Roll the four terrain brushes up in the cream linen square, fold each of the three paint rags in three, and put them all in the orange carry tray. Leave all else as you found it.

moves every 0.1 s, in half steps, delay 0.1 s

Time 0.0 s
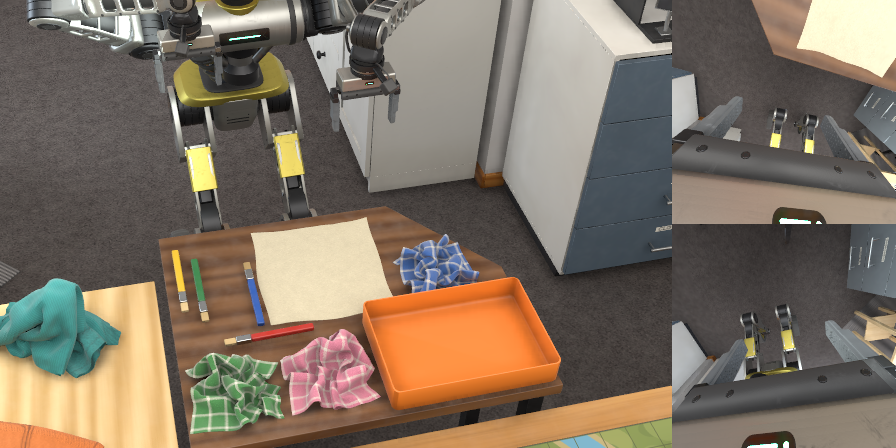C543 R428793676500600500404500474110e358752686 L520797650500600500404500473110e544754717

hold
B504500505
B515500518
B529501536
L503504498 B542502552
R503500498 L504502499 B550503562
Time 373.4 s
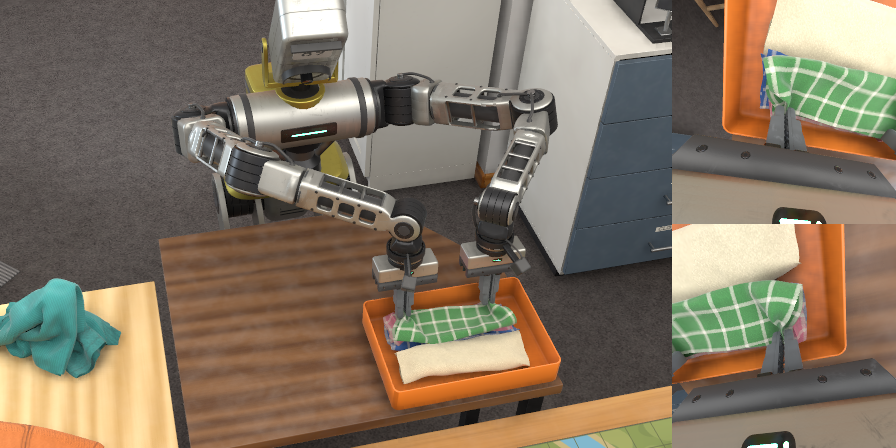C543 R537835551503599489403500478004e468771579 L578835561502599489403500478003e603778634

R501512502503500500500 L498512501
R501512502 L497512502503500500500
R502510503503500500500 L497512502503500500500
R502510503503498500500 L497512502504500502500
R501512502506498501500 L498512501504500502500
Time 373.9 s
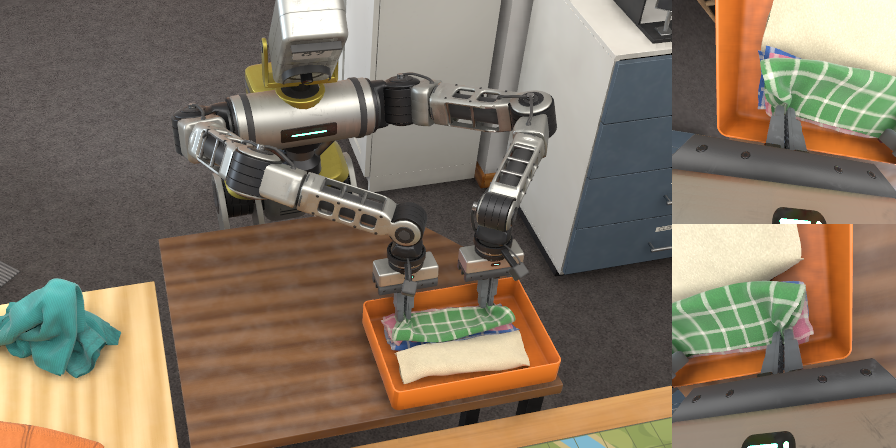C543 R537837552502600491403500478004e468773579 L578837561502600491403500478003e603779633

R501512502 L498514501
R500498500500500500500 L500500500500500500500
L501498502503500500500
L501498502
R500502500 L500502500500500500500
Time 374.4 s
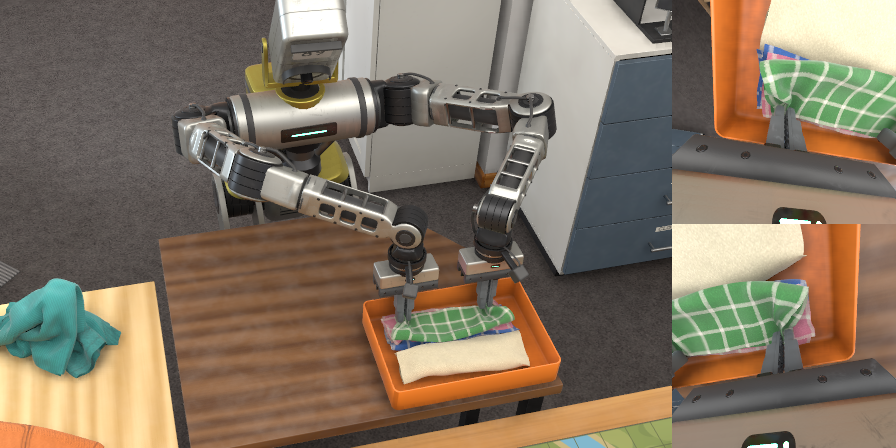C543 R538838552502600493403500477004e469774579 L577838561501600493403500478003e603779632

hold
hold
R496504501503500500510 L505502504502500499510
R493506500503500500514 L508504504502500499515
R492506499 L510502503
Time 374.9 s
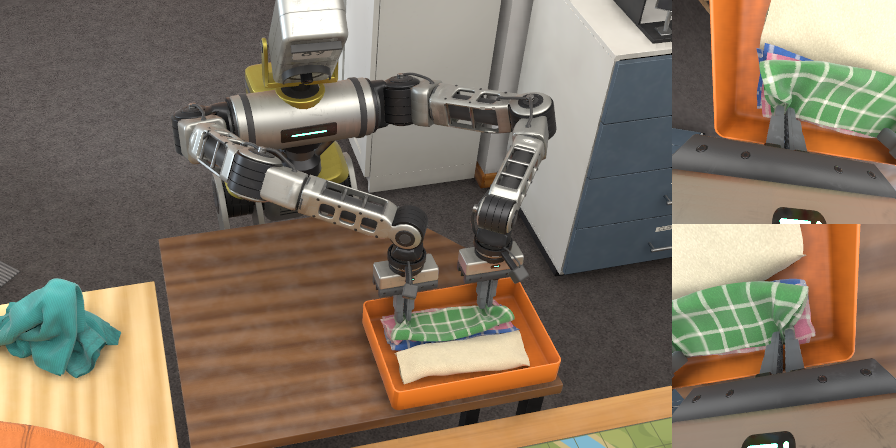C543 R537839552501600493403500477014e469774579 L578838562502600493403500478013e603779632

R492502496500500500508 L510500500500500500507
R490502497 L510500500
R492500499500500500507 L508500501501500502508
R492500499 L507500503
R492500499500500500507 L507500503500500500507
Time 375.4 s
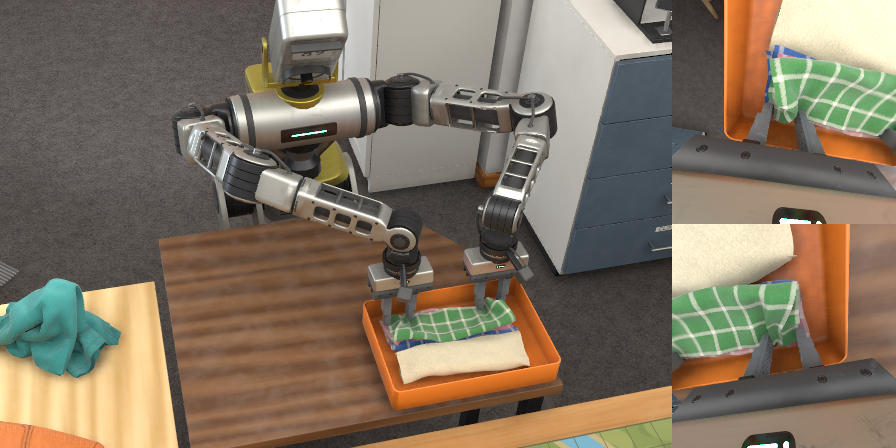C543 R535839552502600494403500477033e466774578 L580839562501600494403500478033e603780633

R492502499 L508500501
R493500497 L508500501
R496500498 L506500501
R497500500
hold
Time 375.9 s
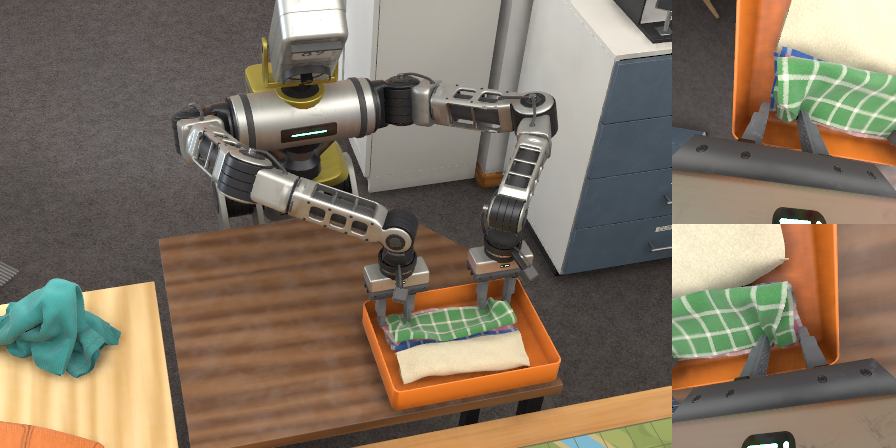C543 R533839551502600494403500477040e465773577 L582839563501600494403500478040e604780634

hold
hold
hold
R500496500 L500494500
R500488500 L500486500
R500474500500502500500 L502474499
